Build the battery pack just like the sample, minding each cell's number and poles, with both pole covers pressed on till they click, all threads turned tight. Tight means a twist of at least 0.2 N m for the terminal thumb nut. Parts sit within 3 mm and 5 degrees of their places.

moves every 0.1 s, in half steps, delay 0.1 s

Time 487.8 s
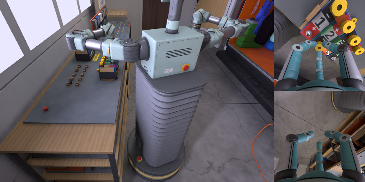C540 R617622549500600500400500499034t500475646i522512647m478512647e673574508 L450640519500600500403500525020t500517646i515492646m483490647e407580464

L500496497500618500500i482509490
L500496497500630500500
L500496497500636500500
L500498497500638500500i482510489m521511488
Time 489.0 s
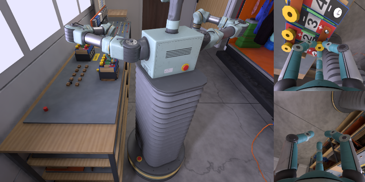C540 R617622549500600500400500499034t500475646i522512647m478512647e673574508 L450640520500600500572500569019t500517646i515493646m484491646e408568464

L499496494499638502500
L498496493500638500500
L498496493500638500500
L498496493500638500500
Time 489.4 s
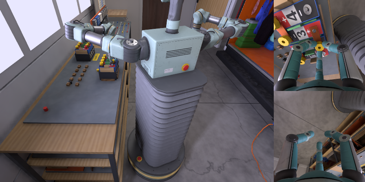C540 R617622549500600500400500499034t500475646i522512647m478512647e673574508 L451640520500600500600500501019t500517646i515492646m484491646e408565465

L497496495499636502500
L497496495499626502500
L495496493499610502500
L495496493500576500500
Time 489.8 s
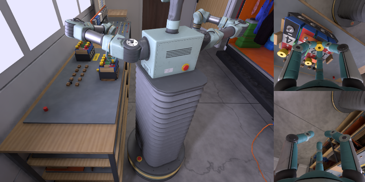C540 R617622549500600500400500499034t500475646i522512647m478512647e673574508 L451640520500600500576500435019t500517646i514491646m483492646e409562465

Li477515484m528511483
hold
Li479519484m529509483
hold
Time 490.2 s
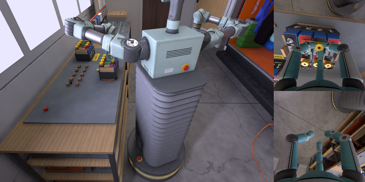C540 R617622549500600500400500499034t500475646i522512647m478512647e673574508 L451640520500600500557500418019t500517646i513488646m483494646e409562465

Li478520483m529507483
L495496496500508500500
L495496496500520500500
L495496496500536500500t499481490i479521483m529506483
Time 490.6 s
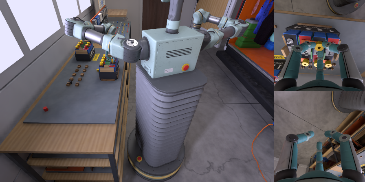C540 R617622549500600500400500499034t500475646i522512647m478512647e673574508 L451640520500600500554500416019t500517646i513488647m483494646e409562465

L495496496499550502500
L497496498499560502500t499481490i480522483m530504484
L497496498499564502500
L497496498500562500500t499482490i481525483m530502484
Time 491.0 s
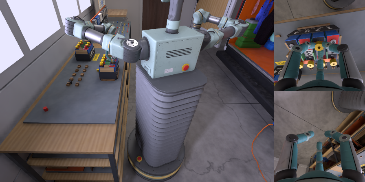C540 R617622549500600500400500499034t500475646i522512647m478512647e673574508 L451640519500600500524500403019t500516646i512486646m483496646e410560466

L497496498502558501500t499482490m531501483e505486504
L497496498502546501500t499482490i482527482m532500483
L497496498502530501500t499482490i483528482m532499483
hold
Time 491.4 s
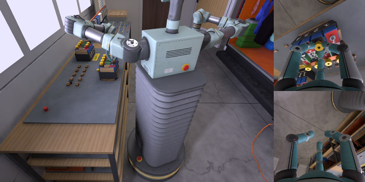C540 R617622549500600500400500499034t500475646i522512647m478512647e673574508 L450640519500600500503500400019t500516646i512486646m483496646e410559466

Lt499482491i484530482m532497484
Lt499482491i484531482m532496484
Lt499482491
Lt499486493i485524486m525500488
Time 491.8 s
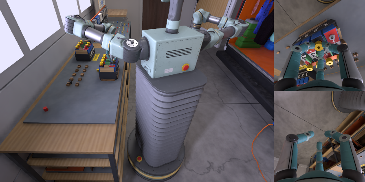C540 R617622549500600500400500499034t500475646i522512647m478512647e673574508 L450640519500600500501500400019t500516646i512486646m483496646e410559466

Lt500495498i494507497m508500497
Lt500501500i501500500m499500500
Lt500502500i502499500m498498500
Lt500503500i503499500m498497500
Lt500504500i504499500m497497500
Lt500510500i510499500m494493501
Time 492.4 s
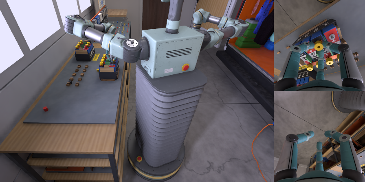C540 R617622549500600500400500499034t500475646i522512647m478512647e673574508 L450640519500600500500500400026t500520646i515484647m480495646e410559466

Lt500508500i509501500m495493501
Lm497493500
Li503502500m499496500
hold
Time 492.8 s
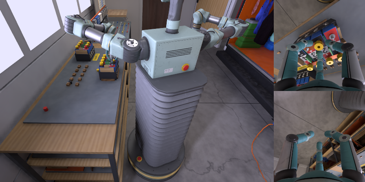C540 R617622549500600500400500499034t500475646i522512647m478512647e673574508 L450640519500600500500500400039t500528646i523484647m476488647e410558466

L500496497
L500494497m500499500
L500488497
L500484497
L500476497
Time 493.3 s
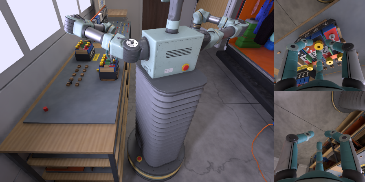C540 R617622549500600500400500499034t500475646i522512647m478512647e673574508 L450639519500600500500500400040t500528646i524485647m476486647e410558465

L500470497500498500500
L496458499500488500500
L492450501500472500500
L483454505500446500500
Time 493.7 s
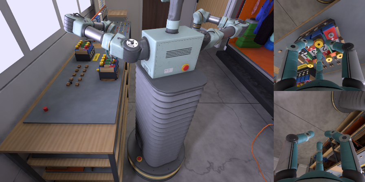C540 R617622549500600500400500499034t500475646i522512647m478512647e673574508 L450634519499600500503500400040t500528646i524486647m476486647e410555464

L477466507500422500500
L470480509500406500500
L467490510501398498500
L467498510501396498500
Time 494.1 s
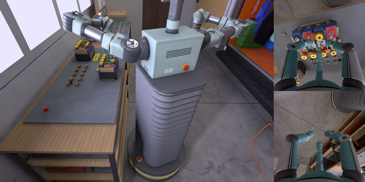C540 R617622549500600500400500499034t500475646i522512647m478512647e673574508 L446629521499600500542500409040t500528646i524486647m476486647e410555463

L467500510500396500500
L469502511500396500500
L469502511500396500500
L469502511502396501500
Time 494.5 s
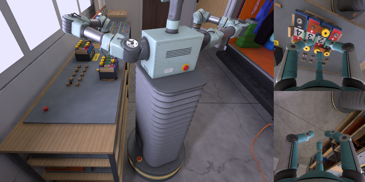C540 R617622549500600500400500499034t500475646i522512647m478512647e673574508 L441629523500600500588500453040t500528646i524486647m476486647e409557462

L467502510502396501500
L469502511502396501500e499508502
L470502509500396500500
L469502511500396500500
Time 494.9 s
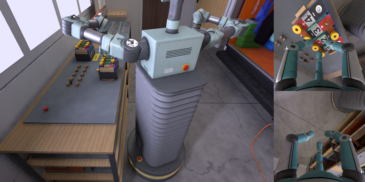C540 R617622549500600500400500499034t500475646i522512647m478512647e673574508 L436630525500600500600500500040t500528646i524486647m476486647e408559461

L469502511500396500500
L467502510502394501500
L467502510502394501500
L467500510503396500500
